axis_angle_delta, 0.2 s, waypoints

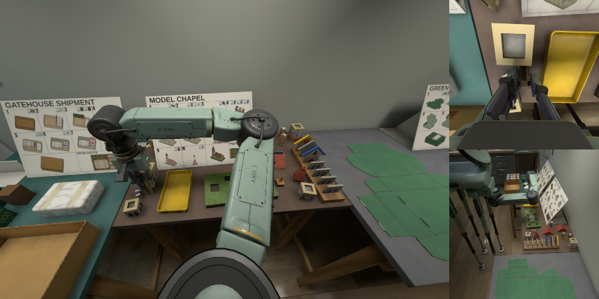R 570 239 902, 0 0 -100, -2 -100 0, 21. Base. Head -5 43. Camera 239 -7 1346, 73 -7 -68, -9 -100 0

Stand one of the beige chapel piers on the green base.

position: 0.0 0.0 1.3; gripper: 0.0
base: 0.0 0.0 0.0
